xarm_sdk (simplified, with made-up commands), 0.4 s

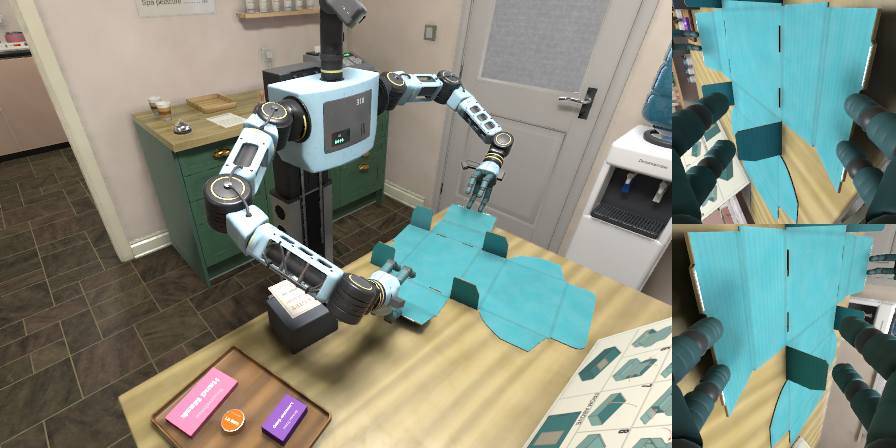R 482 -233 83, -11 83 -55, -7 54 84, 74, tips 19 -47 131, 19 43 131, -19 43 131, -19 -47 131. L 416 264 83, 11 -83 -54, -7 54 -84, 73, tips 18 46 131, 19 -43 131, -19 -43 131, -19 46 131. Base. Camera 812 -763 663, -58 60 -55, 72 70 -1
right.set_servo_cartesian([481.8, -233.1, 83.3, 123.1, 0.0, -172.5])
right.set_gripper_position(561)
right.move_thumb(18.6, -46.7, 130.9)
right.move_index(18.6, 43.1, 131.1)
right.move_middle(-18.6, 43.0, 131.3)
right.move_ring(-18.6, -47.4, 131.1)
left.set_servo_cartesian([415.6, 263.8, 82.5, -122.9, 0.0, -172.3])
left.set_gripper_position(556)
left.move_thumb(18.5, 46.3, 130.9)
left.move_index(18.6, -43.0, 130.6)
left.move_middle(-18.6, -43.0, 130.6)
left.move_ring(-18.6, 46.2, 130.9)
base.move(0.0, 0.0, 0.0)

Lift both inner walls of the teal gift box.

right.set_servo_cartesian([477.0, -198.3, 107.8, 121.8, -0.1, -172.3])
right.set_gripper_position(492)
right.move_thumb(18.6, -37.4, 131.1)
right.move_index(18.6, 43.5, 131.3)
right.move_middle(-18.6, 42.6, 131.2)
right.move_ring(-18.6, -37.4, 131.1)
left.set_servo_cartesian([419.7, 229.1, 108.2, -121.6, -0.1, -172.4])
left.set_gripper_position(491)
left.move_thumb(18.4, 36.9, 131.7)
left.move_index(18.6, -43.3, 130.6)
left.move_middle(-18.6, -43.3, 130.6)
left.move_ring(-18.6, 38.2, 130.9)
base.move(0.0, -0.1, 0.0)
